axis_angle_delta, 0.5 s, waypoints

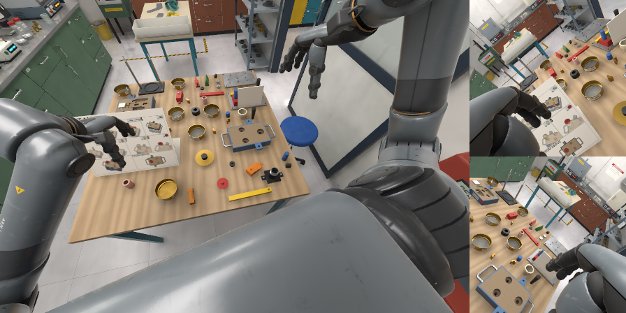R 399 -312 1358, 0 0 -100, 100 0 0, 96, tips 17 -13 122, 29 106 123, 6 107 125, -18 107 121. L 470 171 1226, 1 -1 -100, -98 20 -1, 87, tips 17 5 124, 28 -98 125, 6 -98 125, -13 -40 66. Base. Head -22 58. Camera 115 -25 1591, 49 -19 -85, -37 -93 0

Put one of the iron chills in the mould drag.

right position: -0.1 0.0 0.0; rotation: 0.58 -0.81 -0.07 0.1
left position: -4.3 -5.9 -16.7; rotation: 0.13 0.11 0.99 3.5; gripper: 8.7; thumb: 0.0 0.0 0.0; index: 0.0 0.0 0.0; middle: 0.0 0.0 0.0; ring: 0.0 0.0 0.0
base: 0.0 0.0 0.0
